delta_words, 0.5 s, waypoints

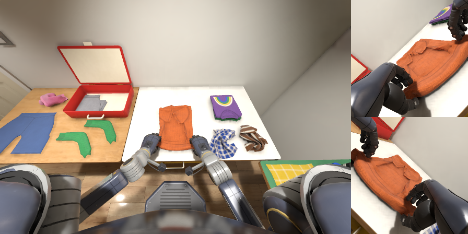R 100 627 244, -8 95 30, -25 -31 92, 34, tips 15 22 124, 21 72 125, 4 72 125, -13 72 122, -28 74 109. L -101 628 257, 8 95 30, -24 31 -92, 35, tips 15 -22 125, 21 -71 125, 4 -72 125, -12 -72 121, -27 -74 109. Base. Head 0 54. Camera 1430, 0 81 58, 100 0 0

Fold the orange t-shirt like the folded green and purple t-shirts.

R right 56 up 69 tipnear 5 ccw 15 tipright 3 open 1t500500500i500500500m500500500r500500500 L left 59 up 70 near 10 tipnear 5 cw 15 tipleft 2 open 1t500500500i500499500m500500500r500500500 B500500500 E501500
